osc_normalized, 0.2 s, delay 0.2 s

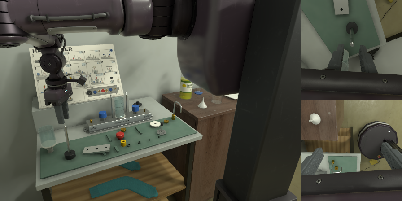R 420 -331 363, -1 0 -100, -96 -26 1, 110. L 321 484 184, 0 0 -100, -93 36 0, 28. Camera -404 382 531, 88 -28 -39, -31 -95 1

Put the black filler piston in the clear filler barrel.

[0.000, 0.000, 0.000, 0.000, 0.000, 0.000, -1.00, -0.002, -0.003, -0.100, 0.000, 0.000, 0.000, 0.48]
